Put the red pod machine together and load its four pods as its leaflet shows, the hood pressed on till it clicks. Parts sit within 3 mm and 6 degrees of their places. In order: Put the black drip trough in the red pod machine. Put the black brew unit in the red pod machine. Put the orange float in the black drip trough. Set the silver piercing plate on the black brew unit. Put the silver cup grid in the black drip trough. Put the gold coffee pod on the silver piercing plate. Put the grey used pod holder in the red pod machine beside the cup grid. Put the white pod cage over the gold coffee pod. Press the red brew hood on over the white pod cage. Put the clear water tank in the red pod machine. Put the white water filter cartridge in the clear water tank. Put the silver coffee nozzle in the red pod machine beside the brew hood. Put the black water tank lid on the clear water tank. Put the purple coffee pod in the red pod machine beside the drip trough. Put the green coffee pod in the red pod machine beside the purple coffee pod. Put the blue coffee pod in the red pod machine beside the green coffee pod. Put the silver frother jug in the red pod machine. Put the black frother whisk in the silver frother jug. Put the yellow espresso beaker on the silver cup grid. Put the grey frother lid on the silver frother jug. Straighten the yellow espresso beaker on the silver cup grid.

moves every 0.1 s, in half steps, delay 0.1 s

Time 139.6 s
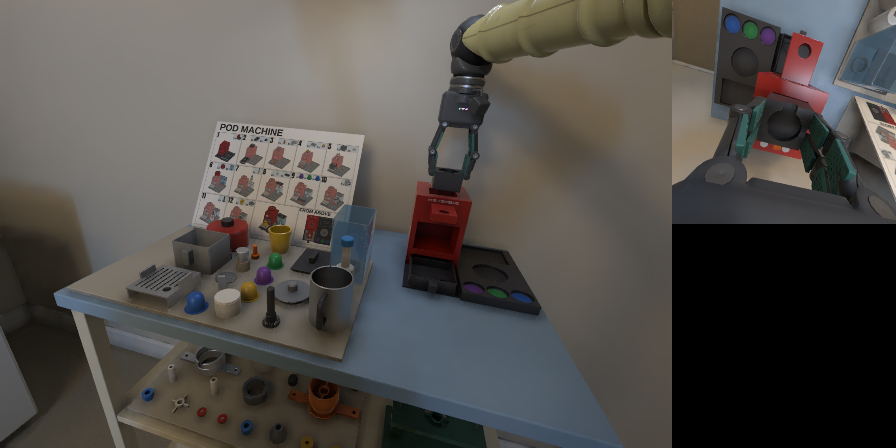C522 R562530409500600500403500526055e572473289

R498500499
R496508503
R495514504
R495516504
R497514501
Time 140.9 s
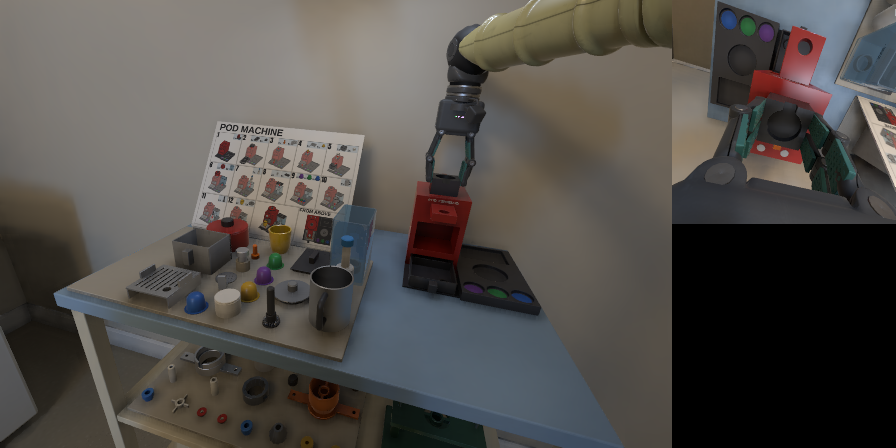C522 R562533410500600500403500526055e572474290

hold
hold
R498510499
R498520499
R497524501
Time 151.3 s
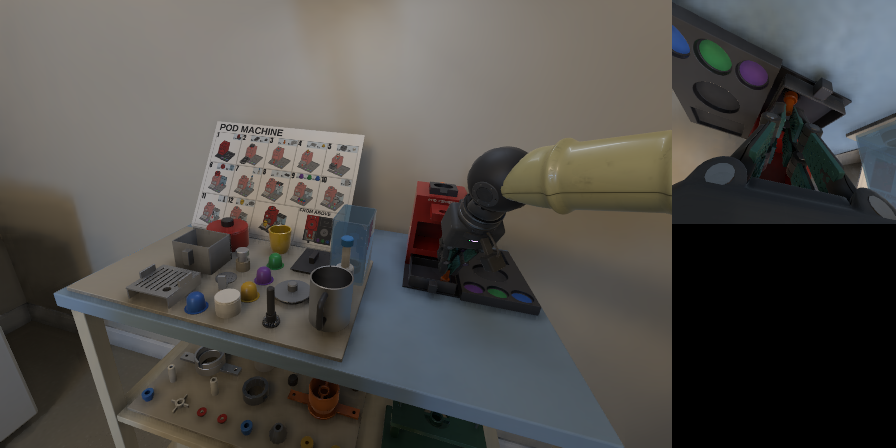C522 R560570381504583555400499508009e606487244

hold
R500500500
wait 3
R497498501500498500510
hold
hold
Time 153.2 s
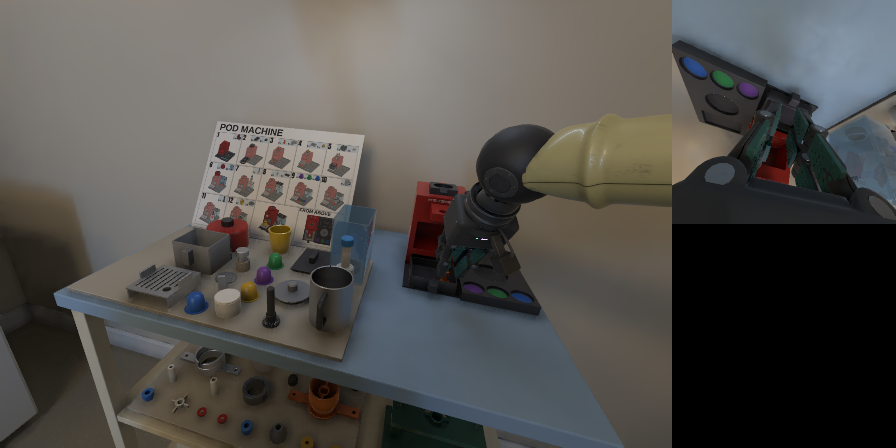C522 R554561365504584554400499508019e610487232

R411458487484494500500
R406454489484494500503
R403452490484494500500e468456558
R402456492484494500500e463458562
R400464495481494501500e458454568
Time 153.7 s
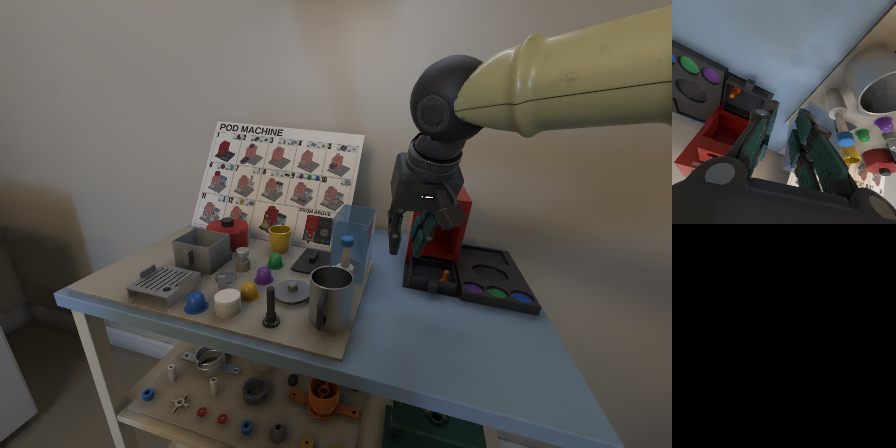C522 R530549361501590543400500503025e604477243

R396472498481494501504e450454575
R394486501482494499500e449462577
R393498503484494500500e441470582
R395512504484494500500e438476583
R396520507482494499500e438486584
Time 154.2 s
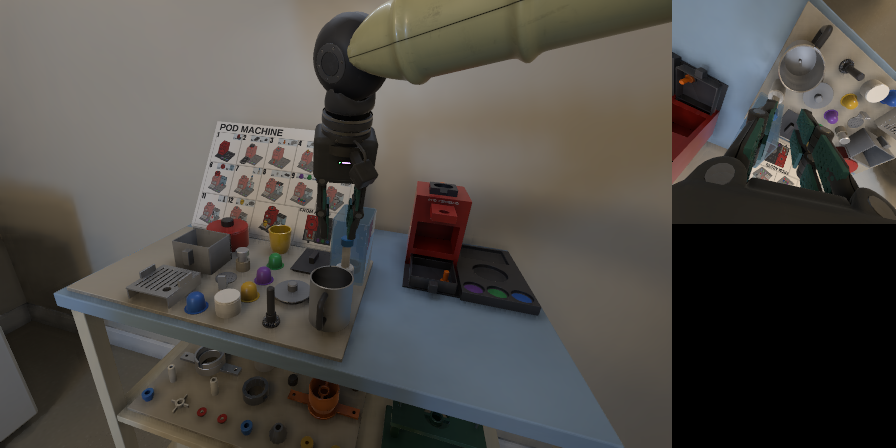C522 R501545361499596528400500497029e590466263

R398526510482492499500e432494586
R399530513484492500500e429498584
R401532514484494500500e425504582
R403532515484494500500e422510580
R403532519485494498500e419514576
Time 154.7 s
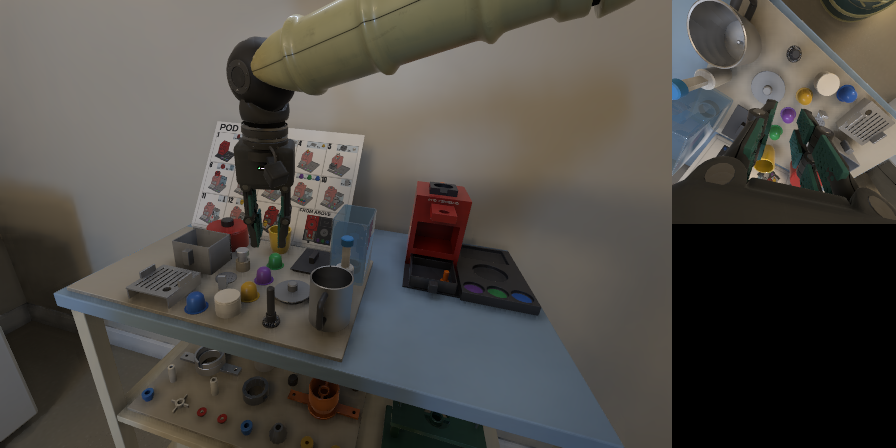C522 R473553364499599511400500491029e570464287

R406532521487494499500e417518571
R424532518489496499500e432520556
R448528512491498500500e450520541
R471516507e475512520
hold
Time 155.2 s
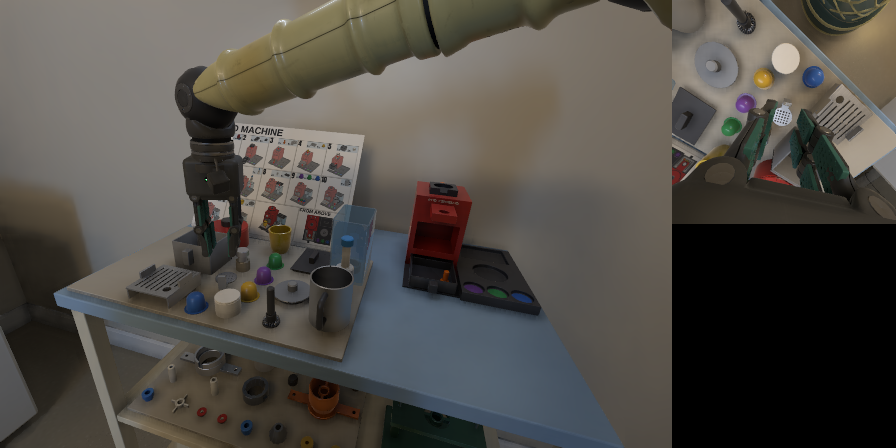C522 R453561369500600499401500487029e550469304

hold
hold
hold
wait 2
R501500498
hold
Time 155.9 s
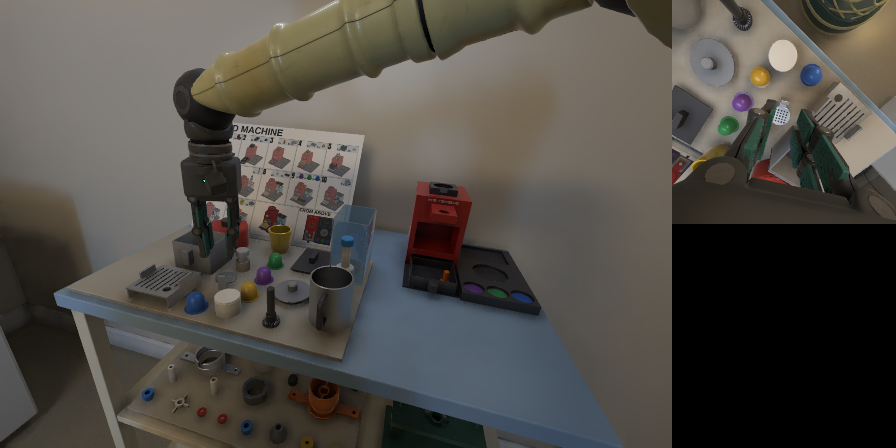C522 R453562369500600500401500487029e549469305

hold
hold
R501520503
R503540506
R502552505e495528513
R501552503501500498500e498530512
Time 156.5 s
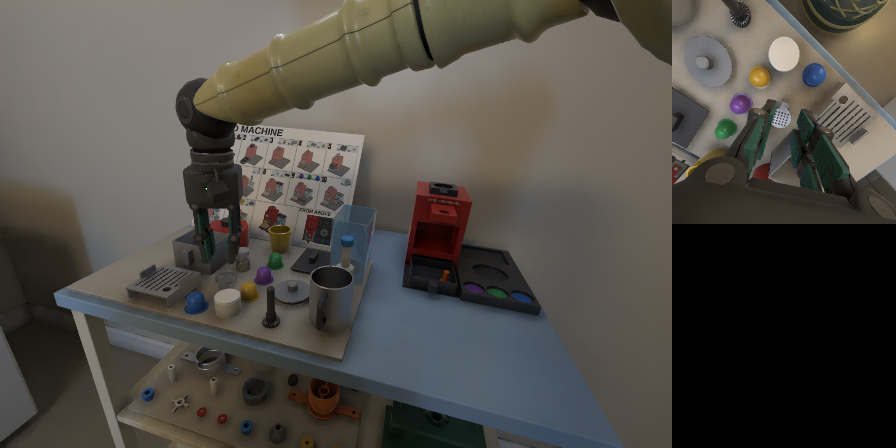C522 R453566369500600500401500487029e549471306

R500544500
R498532499
R499518497
hold
hold
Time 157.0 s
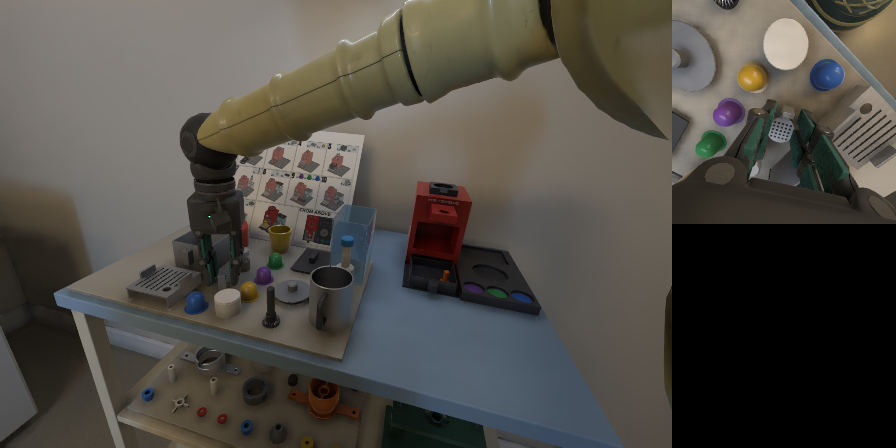C522 R453576369500600500401500487029e548476308

R500498500500500500477
hold
hold
hold
hold
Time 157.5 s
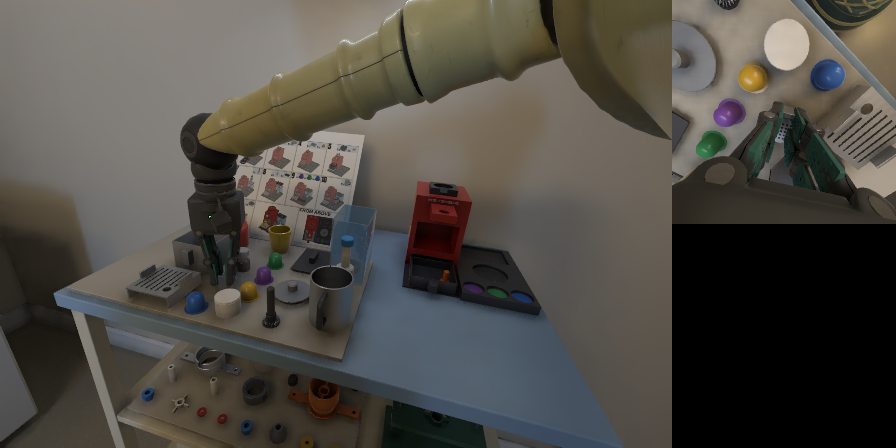C522 R453576369500600500401500487013e548476308

hold
R498478499
R500452500e506480489
R503428499e509470484
R511418501e511464481
R529426509500502500500e520468477
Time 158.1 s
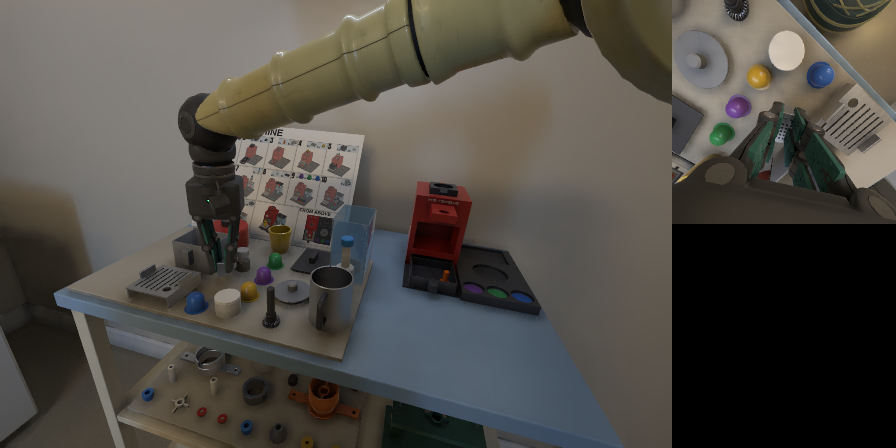C522 R454567369500600500401500487013e549472306

R549442515500506500500e529478473
R572454523500508500500e538488468
R585460528500508500500e544492465
R590460531498510499500e541494468
R590462531498510499500e538494468
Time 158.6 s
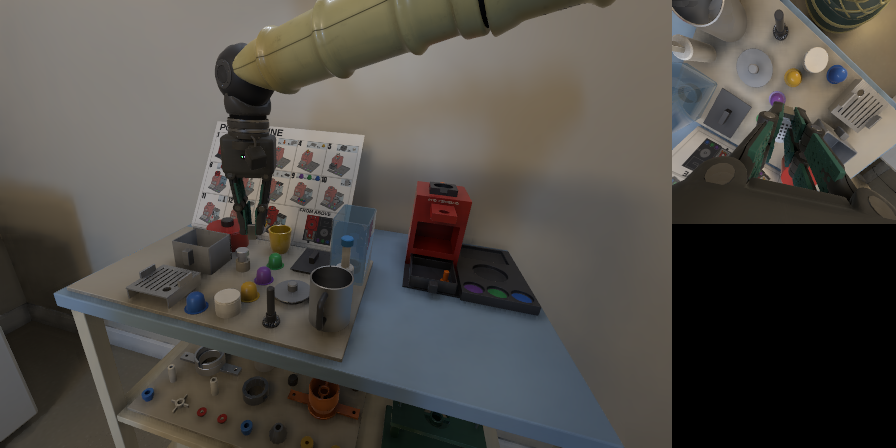C522 R469551375500600501400500492013e558466298

R589462529500510500500e535494469
R591462530501510498500e533494470
R591464530501508498500e529496473
R590468531500508500500e525498475
R593472531501510498500e523502479
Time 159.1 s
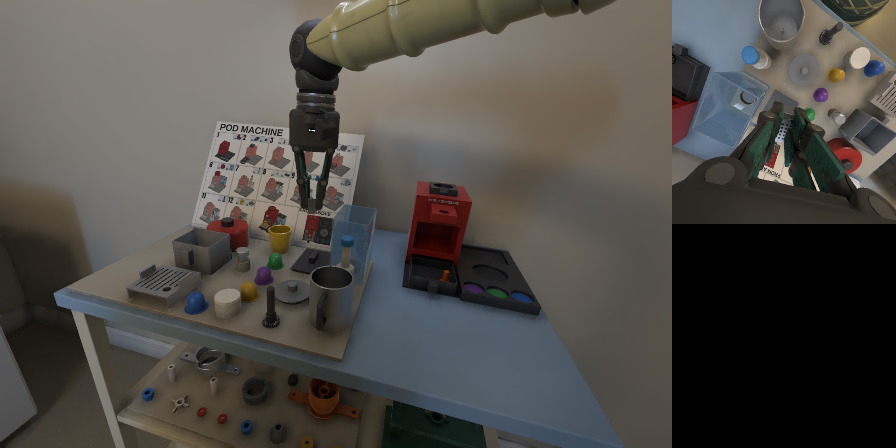C522 R495541383500600500400500501013e568465289

R595476532501510498500e521504482
R595476532501510498500e518504485
R595476532501510498500e514502487
R592478532501510498500e512506491
R593476531500510500500
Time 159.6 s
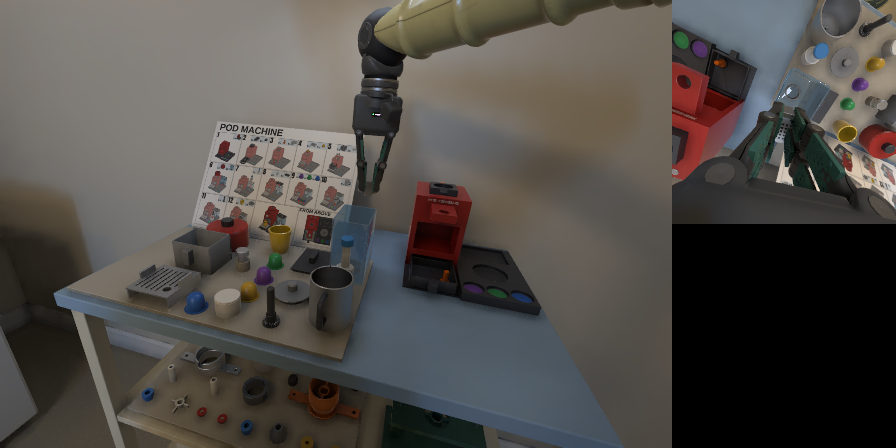C522 R521534392500600500401500511013e574466284

R595478532500510500500
R595480532501510498500e503506499
R594486533501510498500e500510504
R592494532501510498500e498514508
R575502525501508498500e497512510
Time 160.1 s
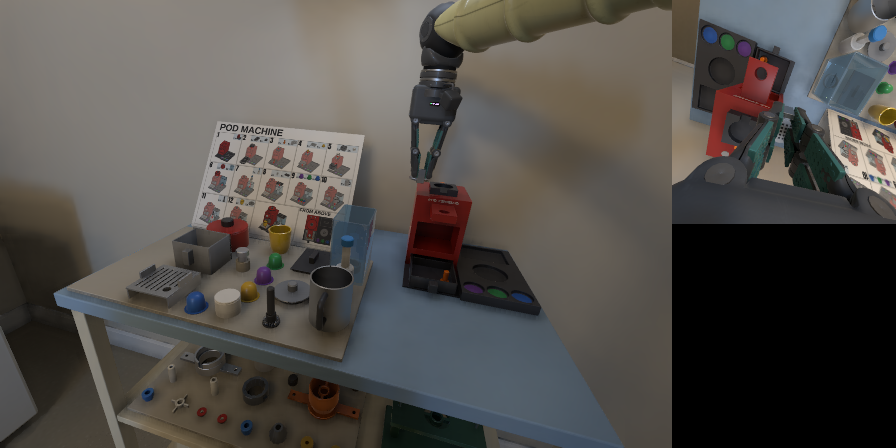C522 R548528401499600500402499520013e575468284

R556510519501506498500e498514508
R528508511
hold
hold
R496498500501500498500
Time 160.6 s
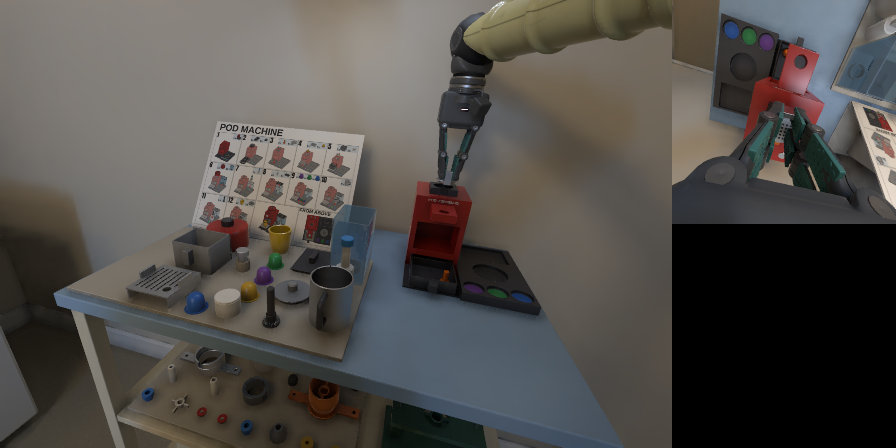C522 R561530406500600500403500525013e575471286

hold
hold
R498508499497502501500
R498518499
R499522502
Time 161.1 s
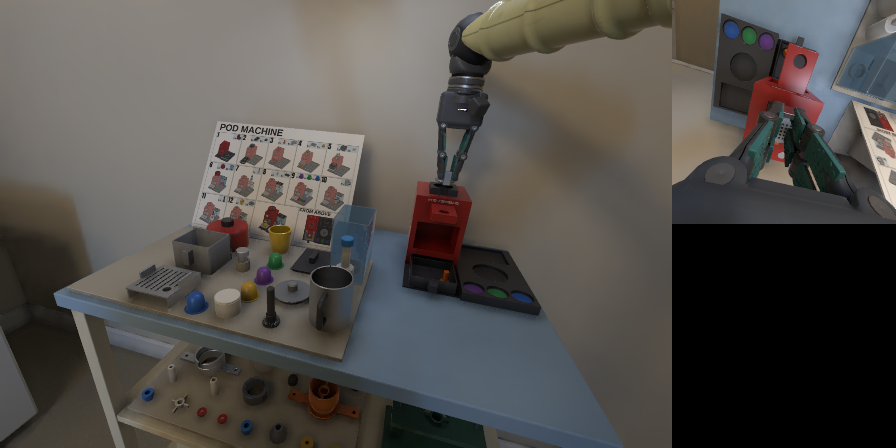C522 R561531406500600500403500525013e574471286

R499518502500502500500
R498510499
R498502499500500500500
hold
hold
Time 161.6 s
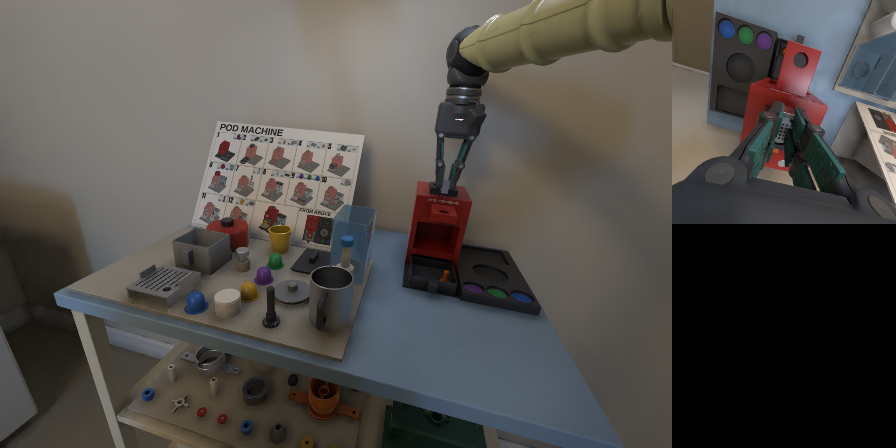C522 R561535406500600499404500526013e574472286

R498500499500500500510
hold
hold
hold
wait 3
R497480501
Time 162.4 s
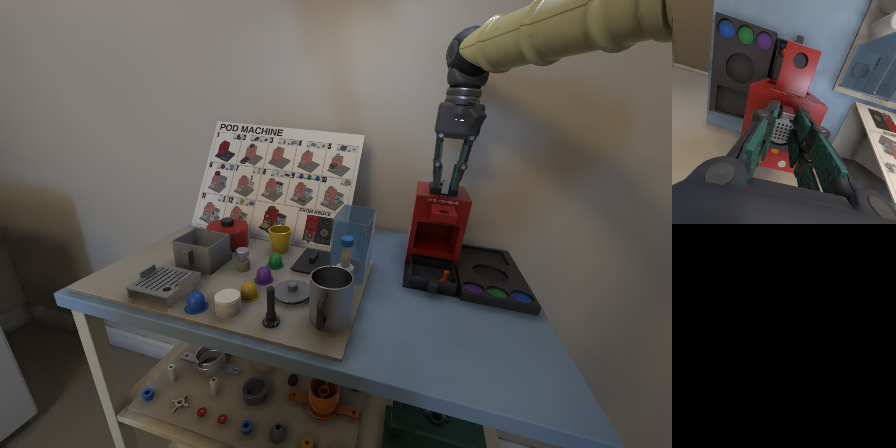C522 R561535406500600499404500526023e575473286

R492464498500500500507
R472466489504500497500e507486488
R448482483508500498520
R425494475513500498500
R407502469514500496515e516480470
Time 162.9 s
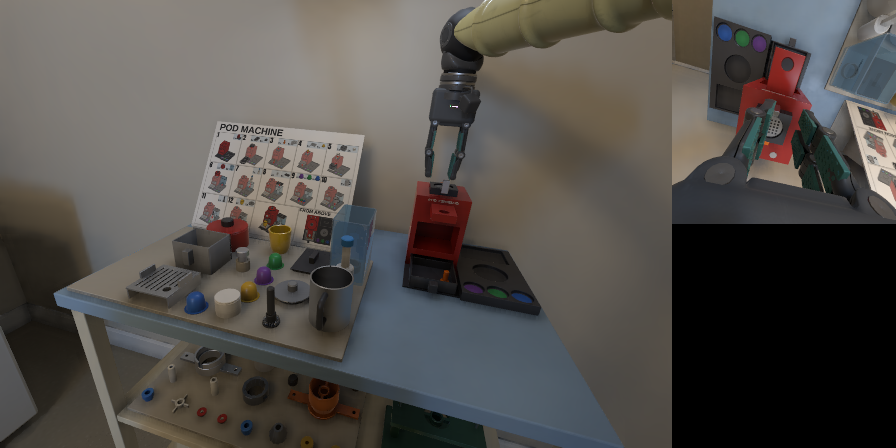C522 R554529404501600502404500526041e576469284

R399508467516500495500e514484475
R401518468515500497514e509484480
R404524467515500497500e504486489
R404526467515498497514e500492496
R403526469515498497500e494488499
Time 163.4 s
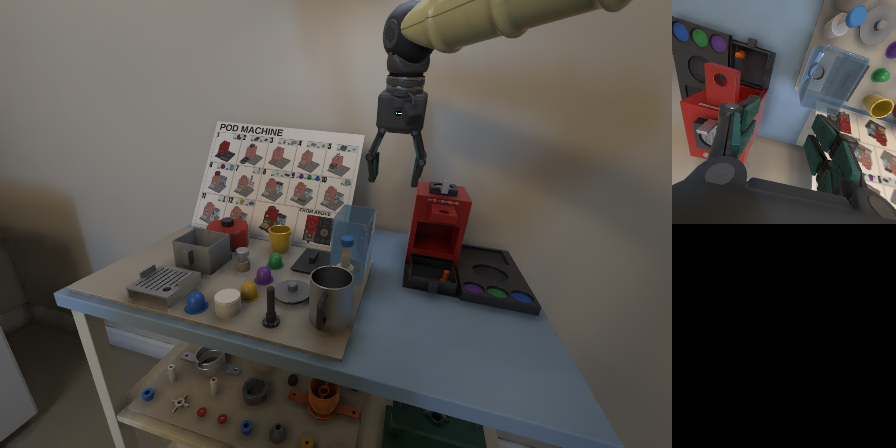C522 R528533395506598517404501527068e579464278

R404526467515500497515e487486507
R402526467513500498500e483486511
R404528467513500498507e477486517
R405530468515500497500e472486521
R403528469515498497500e468486526
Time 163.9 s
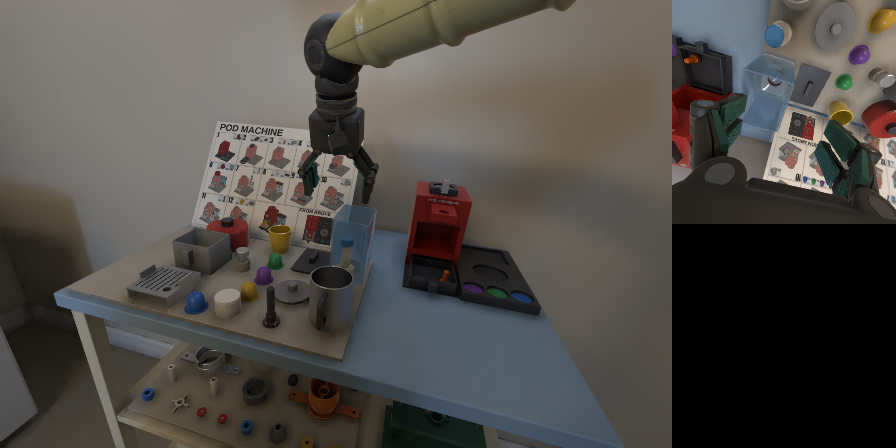C522 R502540386509595531404501526098e574460280

R404528467515498497500e462488532
R405530468515500497500e455490537
R405534468515500497500e448492540
R405534468514500496500e444494544
R405532468514500496500e437496548
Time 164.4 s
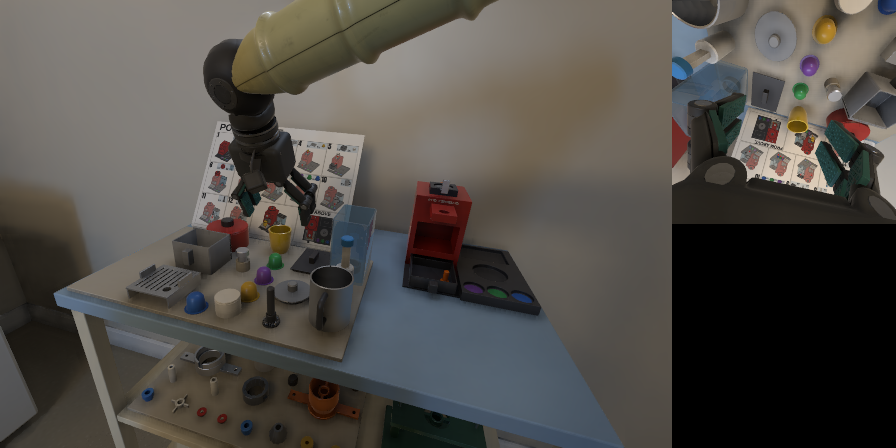C522 R475549377512588545403500526098e563456289

R405534468515498497500e432498549
R405534468515498497500e424502552
R405532468515500497500e416506552
R405534468514500496500e412510552
R407532469514500496500e408512550
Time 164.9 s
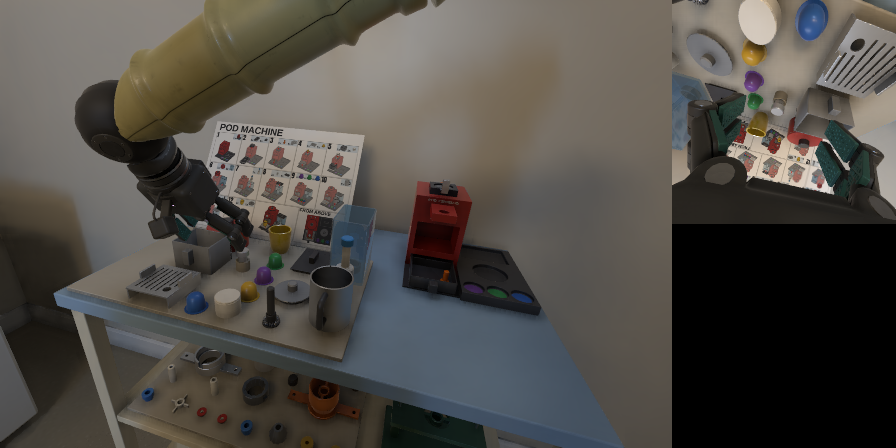C522 R449558368515581557403500526098e542456303

R420526474513498498500e419512540
R441520479510498499500e436510529
R470510488505500498500e466506516
hold
hold
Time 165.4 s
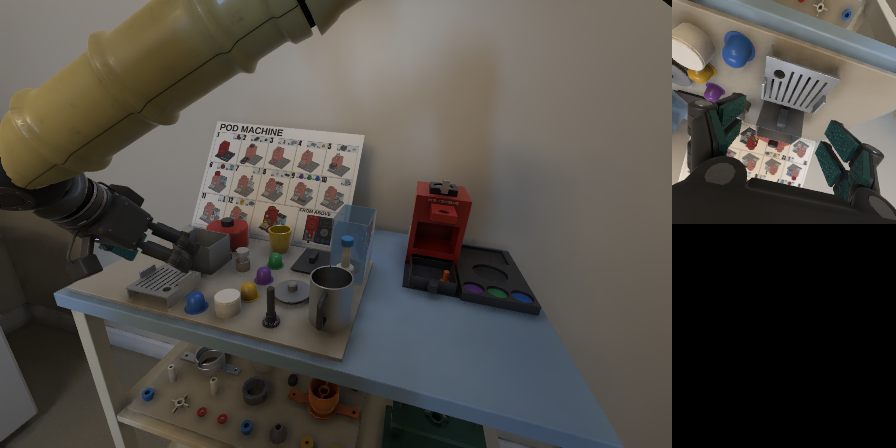C522 R431564362517574565403500526098e523459313

hold
R498516499500498500500
R498534499
R500536500
R500526500
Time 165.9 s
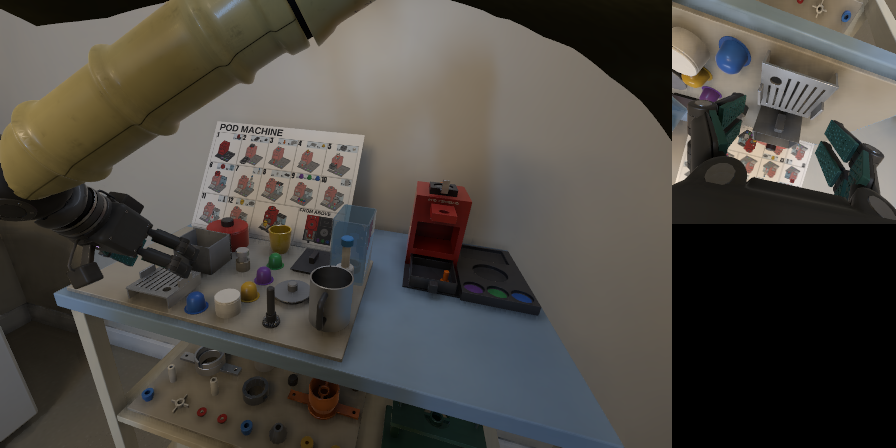C522 R430568362517574565403500525098e522461314

hold
R498504499
R500500500
R500500500500500500473
hold
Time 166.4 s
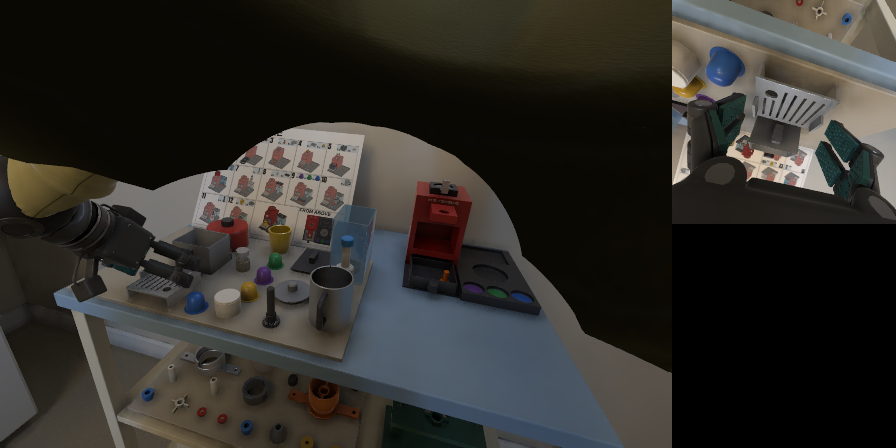C522 R431572362517574565403500525098e521463315

hold
hold
hold
hold
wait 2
R500476500
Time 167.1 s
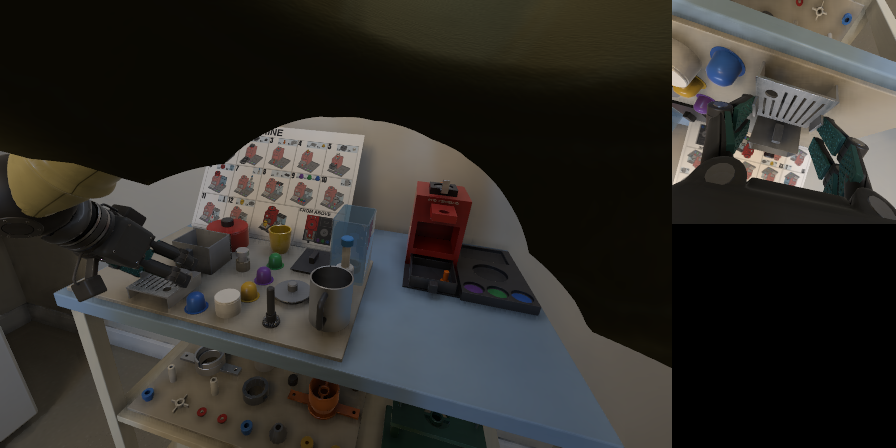C522 R431572362517574565403500525081e521463315

R503450499e517472482
R511428497e529460473
R525422496e538452464
R551432494e559456455
R577450490e579468448
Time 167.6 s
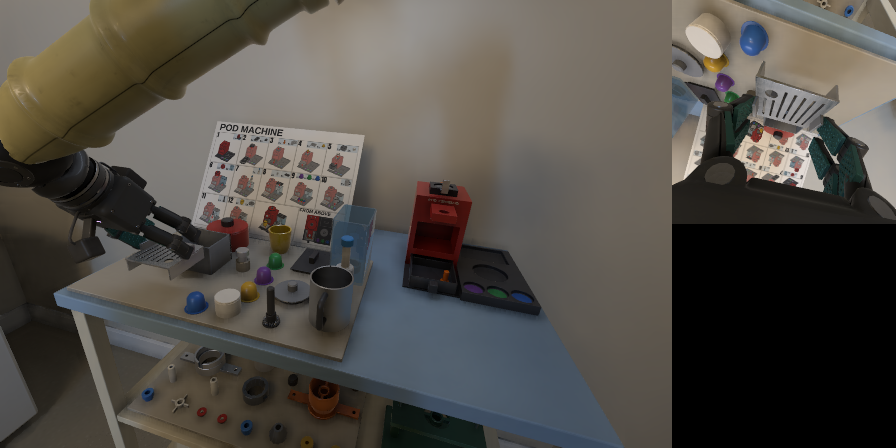C522 R435556361517574565403500525081e527454309

R593460489e592478441
R600468489e597484437
R602472490e597488432
R602472490e592490428
R603472491e591494422
